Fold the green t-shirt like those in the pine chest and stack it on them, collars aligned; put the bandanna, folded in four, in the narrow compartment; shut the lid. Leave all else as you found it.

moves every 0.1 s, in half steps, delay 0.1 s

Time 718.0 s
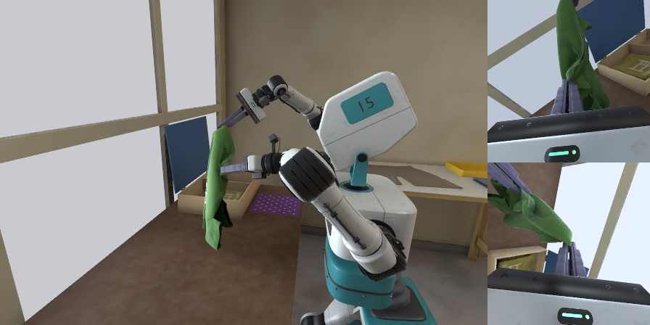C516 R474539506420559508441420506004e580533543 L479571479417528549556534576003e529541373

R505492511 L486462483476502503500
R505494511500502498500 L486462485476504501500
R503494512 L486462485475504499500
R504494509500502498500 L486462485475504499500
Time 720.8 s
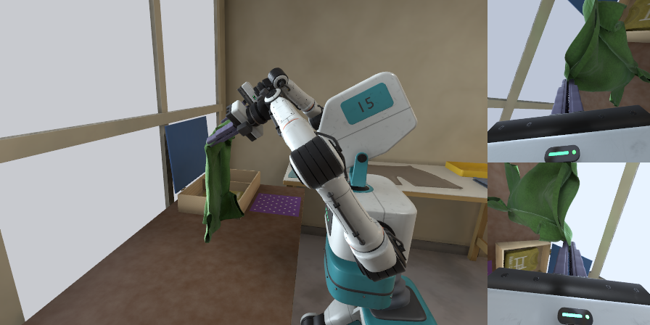C516 R477535514424564512437423510004e581533543 L469545470421551535562567541003e534536377

hold
hold
hold
hold
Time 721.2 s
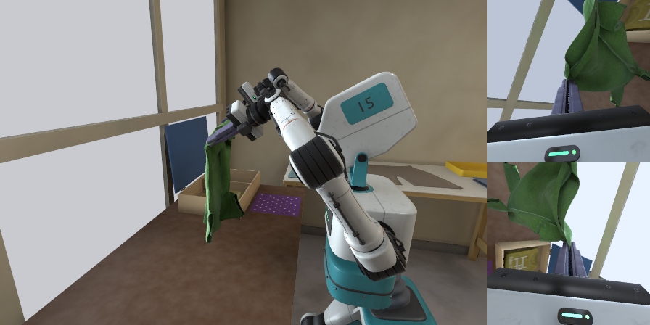C516 R477535514424564512437423510004e581533543 L469545470421551535562567541003e534536377

hold
hold
hold
hold
R500504500 L500498500
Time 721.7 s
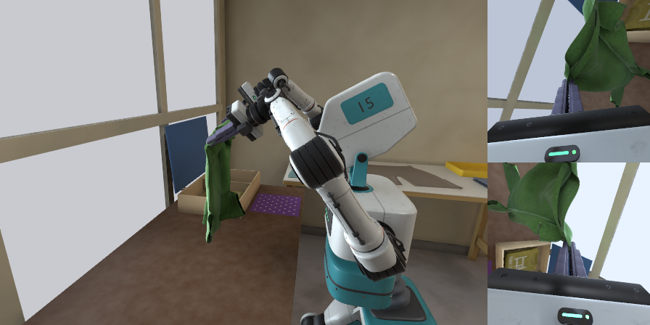C516 R477535514424564512437423510004e581533543 L469545470421551535562567541003e534536377

R501524494498498502500 L499486504505496497500
R501544487495494507500e506524544 L499474506513490493500
R501552485496492509500e506530552 L498470509517490492500
R500552484496492509500 L498472509519490494500
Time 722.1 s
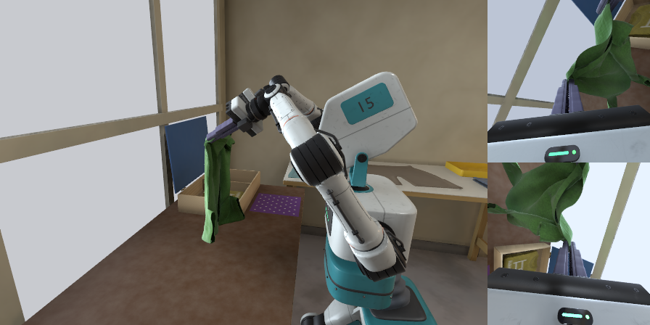C516 R477542513421561508440421509004e582535548 L469541471421551534562562548003e534535379

R501552479495494507500 L498474509519490494500
R502550481495494507500 L500476508517490494500
R502548481494492508500 L502478510517490494500
R502548481494490508500 L502480510517490494500
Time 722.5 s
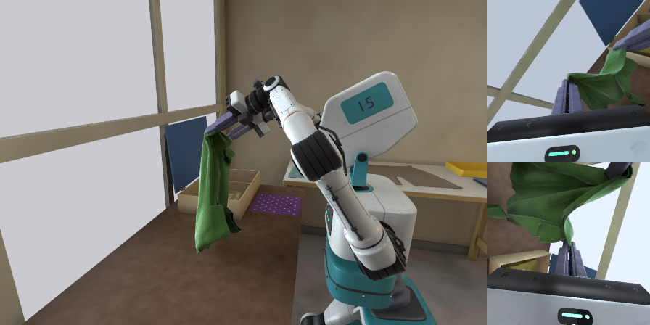C516 R478553508417555503445417509004e583540556 L468536473421551535560552561003e535534382

R501550477498488509500 L502482510
R502552473498486511500 L503484512504498499500
R502550473498486511500e509522523 L503486514
R502548473498486511500 L503486514
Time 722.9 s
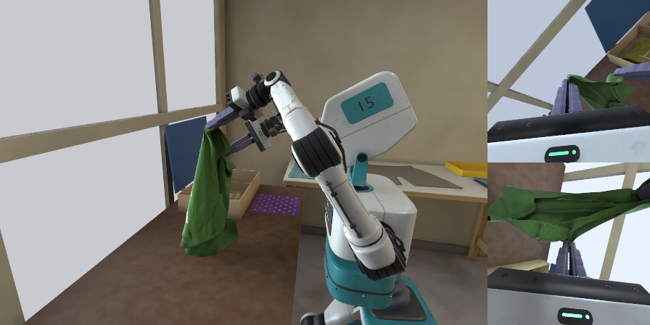C516 R478564503413549493451413506004e585546563 L469532476421550536559546566003e536533386

R503536477498484511500 L503490512
R500526484500486508540 L502494508
R500514492501492506540 L501496504
R501504496500496502540
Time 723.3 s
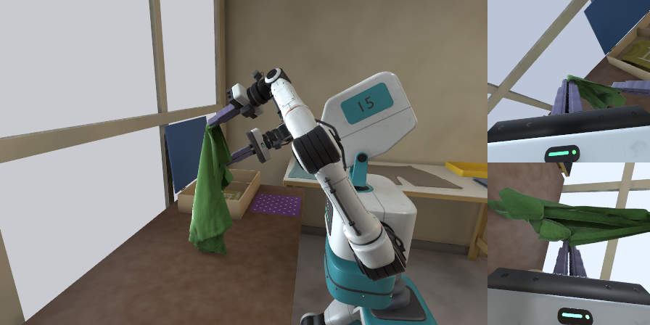C516 R478571499411543484457410501005e586551567 L469530478421550536559546566003e537532389

R500500500500498500535
hold
R500500500
hold
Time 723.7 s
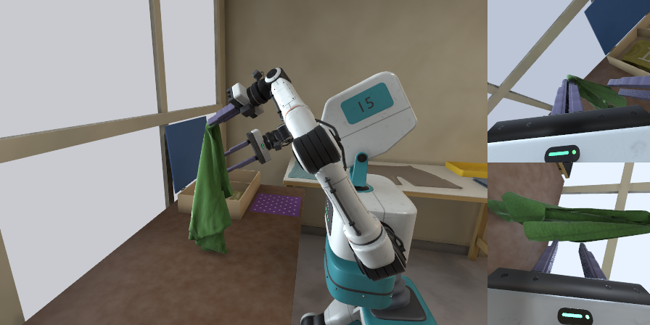C516 R478571499411542483457410500050e586552568 L469530478421550536559546566003e537532389

hold
R502500500498500500500
R509500504493500504500
R521498510486498509500
